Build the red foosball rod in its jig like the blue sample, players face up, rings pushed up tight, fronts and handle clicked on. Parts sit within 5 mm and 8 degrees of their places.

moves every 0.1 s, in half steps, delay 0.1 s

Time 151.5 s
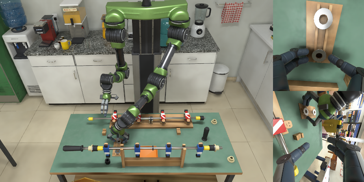C540 R438759504493548413502413451047t500467646i512531646m488531647e463753619 L462795471500600500400500502045t500532630i512469631m488469631e527721541

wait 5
L502496503
hold
hold
hold
L501498502t500495500i500505500m500505500
hold
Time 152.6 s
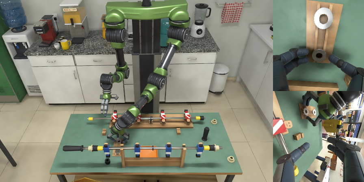C540 R438759504493548413502413451047t500467646i512531646m488531647e463753619 L462795472500600500400500502046t500532630i512469630m488469631e528721541

Lt500495500i500505500m500505500
Lt500495500i500505500m500505500
Lt500495500i500505500m500505500
Lt500495500i500505500m500505500
Lt500495500i500505500m500505500
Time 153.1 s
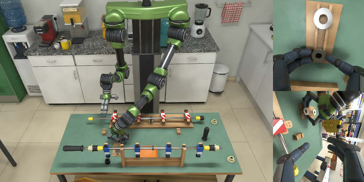C540 R438759504493548413502413451047t500467646i512531646m488531647e463753619 L461795471500600500400500502031t500525630i512476630m488477631e527721541

Lt500497500i500505500m500502500
Lt500499499i500501500
Lt500497498i500502499m500502499
Lt500496497m500503498
Lt500496498i500503498
L502496503i500503499
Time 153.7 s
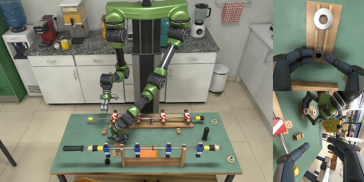C540 R438759504493548413502413451047t500467646i512531646m488531647e463753619 L461794471500600500400500502025t500521629i512479631m488479631e527721541

L502490503t500497500m500503499
L504480502497502500500t500496499i500503499m500504499
L512466503489508499500t500495498
L525456506476520499500i500504499m500504499
L547452511456536496500
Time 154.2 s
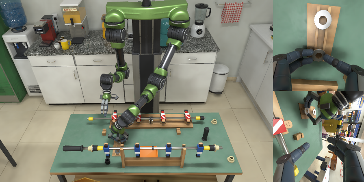C540 R438759504493548413502413451047t500467646i512531646m488531647e463753619 L462792471500600498400500503023t500520629i512480630m488480630e528723542

R503500498500502497500 L565450515439550494500
R508506481497514487500 L590446518430558492500i500504498
R511514459496530472500 L609444519429562490500
R516520434494546457500 L624442519429562487500
R519524414493560442500 L633442520433560486500
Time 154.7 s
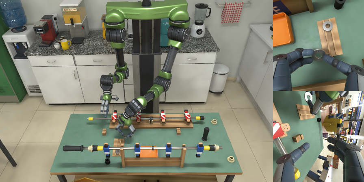C540 R438760501490548413493412452047t500467646i512531646m488531647e462754617 L476781473496591459407511534023t500520629i512480631m488480631e542742560

R522528401492566435500 L636446520435558485500
R524530392492570432500 L639448521438554485500
R525532383491570431500 L640452522442552485500
R526534375491570431500 L641454524444552483500
R527536369491568431500 L641456524445552485500
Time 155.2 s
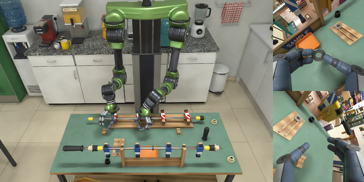C540 R442766480473552419438426473047t500467646i512531646m488531647e458755600 L503770476480566427428541557023t500520629i512480631m488480631e560753582

R527538367490568432500 L641460524446550484500
R526540368490568432500 L642464525446550484500
R523544370490570432500 L643470527446550484500
R518546381491570431500 L645474529445550482500
R512548396491566433500 L645478529445550482500
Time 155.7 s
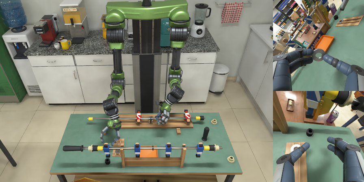C540 R447775453463564433408465517047t500467646i512531646m488531647e457752578 L531761481457539419456570557023t500520629i512480631m488480631e569755598

R506546424492554448500 L646482530445550482500
R500540449493538462500 L644488531444552481500
R499526473 L646492533443552479500
L646500533443554479500
L645506536441554477500
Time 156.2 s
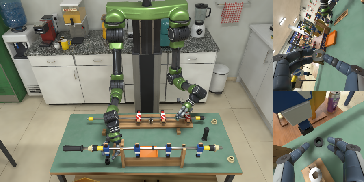C540 R449784437465574443414498550047t500467646i512531646m488531647e457747564 L560757487431516429485592535023t500520629i512480631m488480631e570755598

L642512535440556476500
L639518538437558475500
L634524537436558474500t500494497i500503499
L627532538433558474500
L619540538431558470500
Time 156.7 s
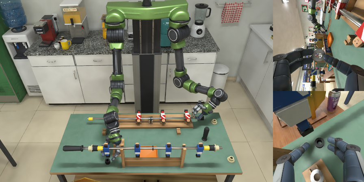C540 R449785437466574443414500551047t500467646i512531646m488531647e457747564 L588760495409504458508600494023t500520629i512480630m488480631e582753585

L608546540430560469500
L598552540431558468500
L590564544441548470500
L579572545453536476500
L553572542470522485500
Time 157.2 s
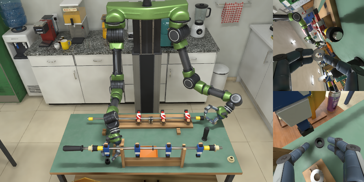C540 R449785437466574443414499551047t500467646i512531646m488531647e457747564 L611770504401513494514582444023t500520629i512480631m488480631e599746574

L527564535
L509542524
hold
hold
hold
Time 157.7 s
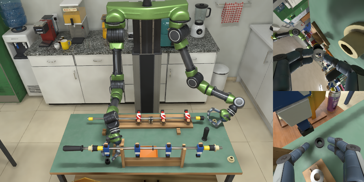C540 R449785437465574443414499551047t500467646i512531646m488531647e457747564 L618782510402518502513573433023t500520629i512480631m488480631e603744574

hold
hold
hold
R496498501 L497498502
R494498502 L494498502
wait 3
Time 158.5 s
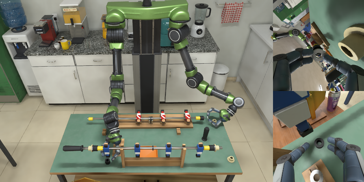C540 R448785437465574443414499551047t500467646i512531646m488531647e456747564 L617782510402519502513573433023t500520629i512480631m488480631e603745574

hold
L488498501500496500500
L478498502500494503500
L474498503500494503500
L476498501
L476498501
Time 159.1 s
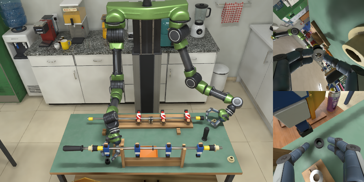C540 R448785437465574443414499551047t500467646i512531646m488531647e456747564 L615782510402518499514573433023t500520629i512480631m488480631e600746576

L476498501
L472498504500498500500
L472498504
L480498503
L487498503
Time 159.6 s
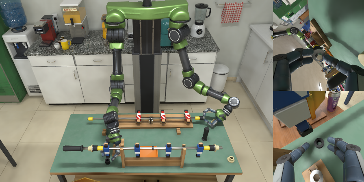C540 R448785437465574443414499551047t500467646i512531646m488531647e456747564 L610782510402518498515573433023t500520629i512480631m488480631e596748578

hold
hold
L498496501
hold
R497506500499502498500 Lt500497498i500502499m500502499
R493520495 Lt500499500i500501500m500501500
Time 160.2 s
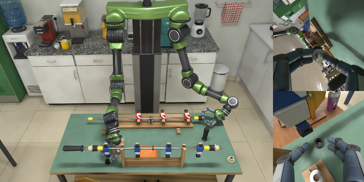C540 R448785437465574443414499551047t500467646i512531646m488531647e456747564 L608782510402518498515573433023t500520629i512480631m488480631e595748579

R491532492 Lt500502500i500498500m500498500
R490536490 Lt500503500i500497500m500497500
R491530492 Lt500504500i500495500m500495500
R495518497 Lt500508500i500492500m500492500
Lt500508501
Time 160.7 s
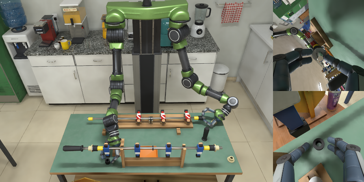C540 R447791435465574443414500552047t500467646i512531646m488531647e456746563 L608782510402518498515573433028t500523629i512477631m488477631e595748579

hold
hold
hold
Rt500504500i500496500m500496500
Rt500505500i500495500m500495500
Rt500505500
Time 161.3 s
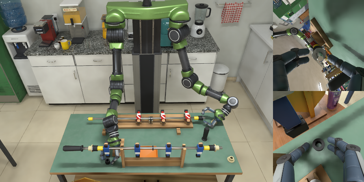C540 R447791435465574443414500552046t500468646i512531646m488531647e456746562 L608782510402518498515573433043t500530630i512471631m488471631e595748579

Rt500505500i500495500m500495500
Rt500505500i500495500m500495500
Rt500505500i500495500m500495500
Rt500505500i500495500m500494500
Rt500505500i500495500m500494500
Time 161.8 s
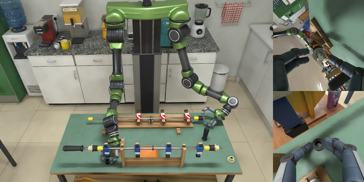C540 R447791435465574443414500552032t500476646i512523646m488527647e456746562 L608782510402518498515573433043t500530630i512471631m488471631e595748578

Rt500501500i500501500m500494500
Rm500494500
Rm500494500 L501500502
Rt500503499i500498499m500498499 L517500502
R498500501t500507498i500495499m500496498 L534498501
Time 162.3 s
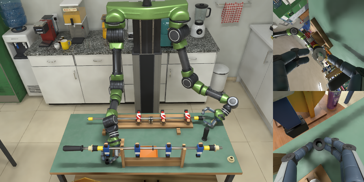C540 R447791435465574443414500552028t500478646i512523647m488522647e456746562 L609782510402518498515573433043t500530630i512471631m488471631e595748578

R498488504t500511496i500492498m500493497 L546490497505492503500
R493474513500500497500t500512496i500491498m500491497 L547482491512482509500
R470462539501502494500t500509497i500493498m500492498 L536474482526462517500
R444462567504504489500t500507498m500494498 L523470471539446527500
R418468590512512470500 L515470460547434534500
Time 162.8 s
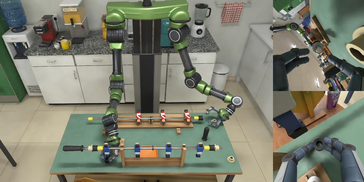C540 R446789437466575443414501552025t500480645i512522646m488521646e455747564 L617780508401513490517578440043t500530630i512471631m488471631e600746577

R406474600522518450500t500508498m500493498 L507472454551428539500
R398480603526524436500t500509497i500492498m500492498 L506478449552426540500
R396482604528524432500t500510497i500491498m500491498 L504484451552424540500
R395484606528524432500 L508490455552426543500
R396484607529524434500 L507492461550426544500
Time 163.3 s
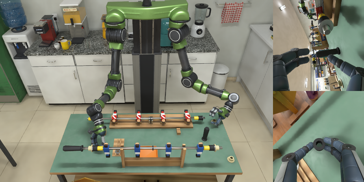C540 R428784456487589457425520563024t500480645i512522646m488521646e448749573 L619775498416501445514597480043t500530630i512471631m488471631e594750582

R397484609529526434500 L513494464550426547500
R400486612529526434500 L517496466550428547500
R402488615528526432500 L524498463551430549500
R406490617528528429500 L530496461550432547500
R413492622530528428500 L532496462545440544500
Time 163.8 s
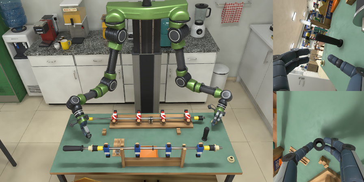C540 R408781479525593474451535580024t500480645i512522647m488521647e437748575 L623774489454506411481597516043t500530630i512471631m488471631e584753589

R421494626532530424500 L528496468536452536500
R435500628532530421500 L520496480523470523500
R450504624531532420500 L511498489
R475508604525524437500 L506498498504494505500
R496510579516516459500t500508498i500492498m500493498 L503498500
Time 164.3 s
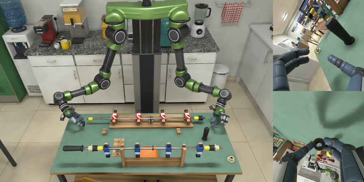C540 R393780504568572483490532594024t500480645i512522647m488521647e425746580 L629774482480521404454584528043t500530630i512471631m488471631e583753588

R507508548508508478500t500510497i500491497
Rt500507498i500494498m500495498
hold
hold
Ri500493498
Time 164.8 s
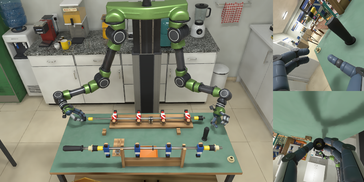C540 R393782515579559482503526596025t500480645i512522646m488521646e424746584 L629774482481521404453584528043t500530630i512471631m488471631e583753588

hold
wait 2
R501498502 L504500502
hold
hold
R502498503
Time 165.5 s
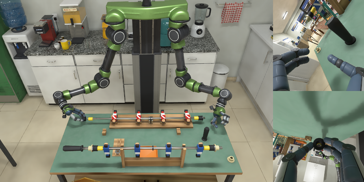C540 R393782514579559482503526597025t500480645i512522646m488521646e424746584 L629774482481521404453584528043t500530630i512471631m488471631e584753588

hold
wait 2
R503496498500498510500
R506494495502498519500
R515492496501498517500
R524494499500498510500
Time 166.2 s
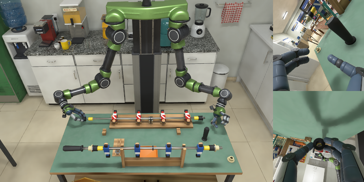C540 R393781514575564483500526597025t500480645i512522646m488521646e425747584 L629774482481521404453584528043t500530630i512471631m488471631e584753588

R531496501
R536498500
R547500501
R554500501
R545500503
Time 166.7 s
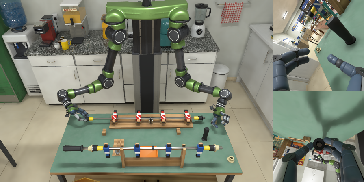C540 R400781514573566483499526597025t500480645i512522646m488521646e431749586 L629774482481521404453584528043t500530630i512471631m488471631e584753588

hold
hold
hold
hold
hold
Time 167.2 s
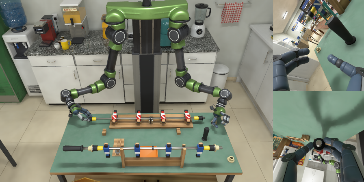C540 R405781514574566483499526597025t500480645i512522646m488521646e436751588 L629774482481521404453584528043t500530630i512471631m488471631e584753588

Lt500506506i500495505m500495505
Lt500520514i500481513m500481513
Lt500535516i500466516m500466516
Lt500534510i500463510m500463510
Lt500521503
Lt500512499i500489499m500489499
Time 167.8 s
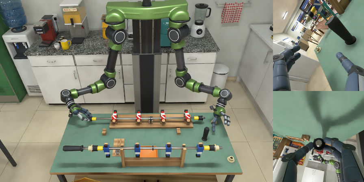C540 R405781514574566483499526597025t500480645i512522646m488521646e436751588 L629774482481521404453584528109t500563647i512437647m488437648e584753588

hold
hold
Rt500505498i500494498m500496499 Lt500496500i500504500m500504500
Rt500502500i500498500m500499500 Lt500488500i500512500m500512500
Rt500499500i500501500m500501500 Li500512500
